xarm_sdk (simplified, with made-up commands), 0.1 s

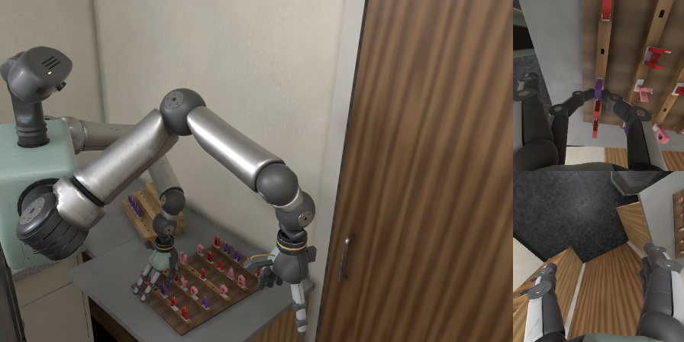R 501 -453 1297, 0 0 -100, 0 100 0, 126, tips 0 -75 145, 23 74 147, 0 74 147, -23 74 147. L 363 96 944, -5 -1 -100, 94 34 -5, 5, tips 0 11 144, 23 -89 140, 0 -11 146, -23 -92 138. Base. Camera 101 -1130 2006, 38 81 -45, 92 -40 5
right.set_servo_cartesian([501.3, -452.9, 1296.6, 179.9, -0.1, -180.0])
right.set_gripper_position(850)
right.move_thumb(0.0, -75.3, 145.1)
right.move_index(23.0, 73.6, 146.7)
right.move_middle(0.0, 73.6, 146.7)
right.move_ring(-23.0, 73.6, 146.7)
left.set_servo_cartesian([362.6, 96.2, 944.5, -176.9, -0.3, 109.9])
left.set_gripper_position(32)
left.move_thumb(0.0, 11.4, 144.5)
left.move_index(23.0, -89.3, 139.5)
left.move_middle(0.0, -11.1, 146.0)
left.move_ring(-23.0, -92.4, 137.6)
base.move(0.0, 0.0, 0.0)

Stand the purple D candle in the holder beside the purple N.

right.set_servo_cartesian([501.2, -453.0, 1296.6, 179.9, -0.1, -180.0])
left.set_servo_cartesian([363.1, 107.9, 958.8, -176.8, -0.3, 109.4])
left.set_gripper_position(0)
left.move_thumb(0.0, 3.1, 140.3)
left.move_index(23.0, -84.5, 142.0)
left.move_middle(0.0, 3.7, 140.1)
left.move_ring(-23.0, -87.3, 140.1)
base.move(0.2, 0.2, 0.0)
